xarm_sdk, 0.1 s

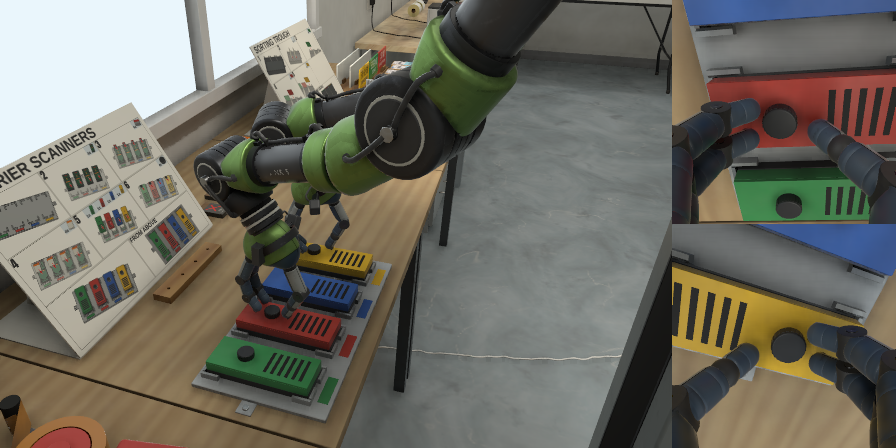R 491 -140 60, 2 3 -100, 92 40 3, 33, tips 0 -26 146, 12 24 146, -12 24 146. L 490 54 60, 3 1 -100, -99 16 -3, 32, tips 0 25 145, 12 -24 147, -12 -24 147. Base. Camera 173 670 623, 28 -81 -52, -95 -32 0
right.set_servo_cartesian([491.3, -139.7, 60.0, 178.3, -0.8, 113.6])
right.set_gripper_position(224)
right.move_thumb(0.0, -26.0, 145.6)
right.move_index(11.5, 24.1, 146.2)
right.move_middle(-11.5, 24.4, 146.4)
left.set_servo_cartesian([490.4, 54.4, 60.2, -178.2, 0.8, -99.1])
left.set_gripper_position(219)
left.move_thumb(0.0, 25.2, 145.4)
left.move_index(11.5, -24.5, 146.8)
left.move_middle(-11.5, -24.2, 146.5)
base.move(0.0, 0.0, 0.0)

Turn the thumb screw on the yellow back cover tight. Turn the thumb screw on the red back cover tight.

right.set_servo_cartesian([491.5, -141.8, 60.2, 178.2, -0.4, 147.1])
right.set_gripper_position(226)
right.move_thumb(0.0, -26.3, 144.9)
right.move_index(11.5, 25.0, 146.2)
right.move_middle(-11.5, 24.5, 146.4)
left.set_servo_cartesian([489.3, 52.2, 61.3, -178.4, 0.1, -65.1])
left.set_gripper_position(220)
left.move_thumb(0.0, 25.3, 145.4)
left.move_index(11.5, -24.9, 146.8)
left.move_middle(-11.5, -24.3, 146.5)
base.move(-0.1, 0.1, 0.0)
